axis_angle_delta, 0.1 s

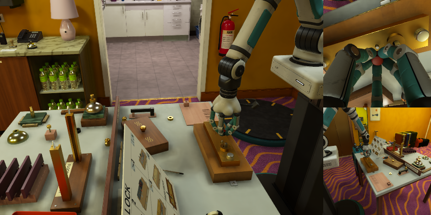R 487 212 122, 0 -1 -100, 95 31 0, 16, tips 0 -16 146, 16 -5 146, 10 13 147, -10 13 146, -15 -5 147. Base. Camera 808 1014 662, -9 -88 -47, -99 11 -1

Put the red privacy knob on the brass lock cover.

position: 0.0 -0.1 -0.6; gripper: 0.1; thumb: 0.0 1.2 -0.6; index: -1.6 0.6 -1.0; middle: -1.1 -1.5 -1.0; ring: 1.0 -1.4 -1.0; little: 1.8 0.6 -1.1
base: 0.0 0.0 0.0
